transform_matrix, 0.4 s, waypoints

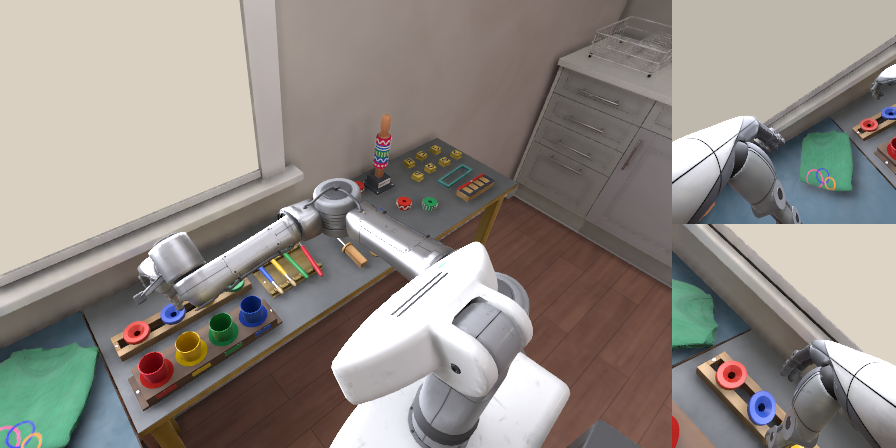R 680 71 115, 0 -3 -100, 100 7 0, 74, tips 11 5 134, 26 96 135, 7 96 135, -11 44 71. L 548 423 338, 0 0 -100, -100 0 0, 104, tips 9 10 133, 25 -112 135, 7 -113 135, -11 -113 131. Base. Camera 21 223 895, 49 -53 -69, -71 -70 3
right matrix: -0.073 0.997 0.001 0.680 0.997 0.073 -0.027 0.071 -0.027 -0.001 -1.000 0.115; gripper: 0.074; thumb: 0.011 0.005 0.134; index: 0.026 0.096 0.135; middle: 0.007 0.096 0.135; ring: -0.011 0.044 0.071
left matrix: 0.000 -1.000 -0.002 0.548 -1.000 0.000 -0.001 0.423 0.001 0.002 -1.000 0.338; gripper: 0.104; thumb: 0.009 0.010 0.133; index: 0.025 -0.112 0.135; middle: 0.007 -0.113 0.135; ring: -0.011 -0.113 0.131
base: 0.000 0.000 0.000

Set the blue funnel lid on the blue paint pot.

right matrix: -0.020 1.000 -0.001 0.693 1.000 0.020 0.002 0.067 0.002 -0.001 -1.000 0.067
left matrix: 0.000 -1.000 -0.002 0.548 -1.000 0.000 -0.002 0.423 0.002 0.002 -1.000 0.338
